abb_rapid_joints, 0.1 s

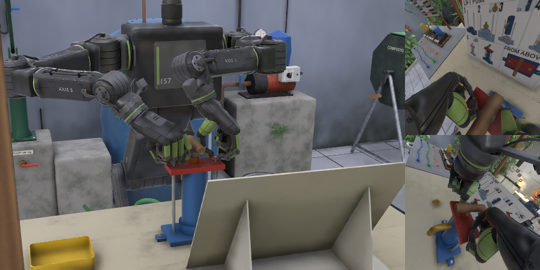R joints 85 55 -84 98 99 -47 -7, 532 -166 181, 2 19 -98, 68 72 15, 2, tips 17 34 106, 19 57 107, 6 45 63, -10 42 56, -22 42 51. L joints 94 -7 -90 63 71 -106 131, 532 -66 185, -2 -21 -98, -45 -87 19, 2, tips 18 -34 106, 19 -57 107, 7 -45 63, -10 -42 56, -22 -42 51. Torso joints 405. Base. Camera 1591 -519 612, -89 35 -30, 36 93 1
T_ROB_R: MoveAbsJ [84.7,55.3,-83.8,98.0,98.6,-47.1,-6.5], vmax, fine, tool0;
T_ROB_R: g_MoveTo 2.0;
T_ROB_R: Set_thumb [17.2,34.3,105.7];
T_ROB_R: Set_index [19.0,57.1,107.3];
T_ROB_R: Set_middle [6.5,45.4,62.5];
T_ROB_R: Set_ring [-10.1,42.2,56.2];
T_ROB_R: Set_little [-21.8,41.8,50.6];
T_ROB_L: MoveAbsJ [94.3,-7.1,-89.9,62.5,71.5,-105.8,130.8], vmax, fine, tool0;
T_ROB_L: g_MoveTo 2.5;
T_ROB_L: Set_thumb [17.8,-33.7,106.5];
T_ROB_L: Set_index [19.4,-57.3,107.0];
T_ROB_L: Set_middle [6.8,-45.0,62.6];
T_ROB_L: Set_ring [-10.4,-42.0,56.2];
T_ROB_L: Set_little [-22.0,-42.0,51.0];
Set_torso [404.9];
Set_base [0.0,0.0,0.0];

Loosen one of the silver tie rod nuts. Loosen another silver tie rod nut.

T_ROB_R: MoveAbsJ [84.6,55.3,-83.9,98.0,98.6,-47.1,-6.3], vmax, fine, tool0;
T_ROB_R: g_MoveTo 0.0;
T_ROB_R: Set_thumb [17.7,37.8,104.2];
T_ROB_R: Set_index [19.5,52.7,105.3];
T_ROB_R: Set_middle [6.5,45.4,62.4];
T_ROB_R: Set_ring [-10.6,41.7,56.8];
T_ROB_R: Set_little [-21.1,41.3,50.8];
T_ROB_L: MoveAbsJ [94.3,-6.7,-90.0,63.4,71.1,-105.4,130.5], vmax, fine, tool0;
T_ROB_L: g_MoveTo 0.0;
T_ROB_L: Set_thumb [17.8,-38.7,104.0];
T_ROB_L: Set_index [19.4,-53.8,105.0];
T_ROB_L: Set_middle [6.8,-44.5,63.2];
T_ROB_L: Set_ring [-10.6,-42.2,55.8];
T_ROB_L: Set_little [-21.5,-41.7,51.0];
Set_base [0.2,-0.1,0.0];
